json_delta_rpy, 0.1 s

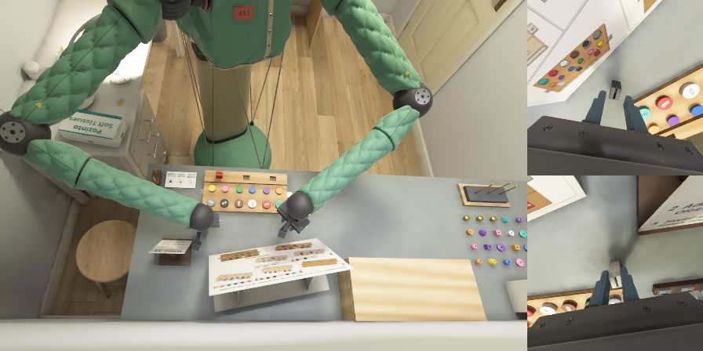R 599 -364 42, -16 6 -98, -33 -94 -1, 19. L 726 -83 74, 0 0 -100, -94 -33 0, 32. Base. Camera 918 -396 1143, -34 26 -90, 41 91 10

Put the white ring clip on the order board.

{"right": {"position": {"x": -0.2, "y": 1.0, "z": 2.0}, "rotation": {"roll": -0.4, "pitch": 0.1, "yaw": 0.5}, "grip": 0.10}, "left": {"position": {"x": 0.0, "y": 0.6, "z": -2.1}}}
